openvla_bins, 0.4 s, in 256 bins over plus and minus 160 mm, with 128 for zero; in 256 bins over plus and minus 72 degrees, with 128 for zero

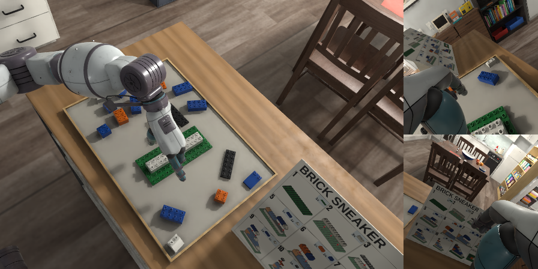R 151 271 427, -12 50 85, 82 -44 37, 119, tips 21 -14 152, 30 130 154, 6 130 155. L -99 67 849, -10 53 84, -65 -67 35, 85, tips 21 13 152, 22 -129 153, 9 -54 92. Base. Camera 848, 12 -50 -85

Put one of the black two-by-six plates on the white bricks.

128 128 128 128 128 128 255 128 128 128 128 128 128 128 128 128 140 126 129 131 123 125 151 128 119 129 128 138 129 128 128 128 128 128 128
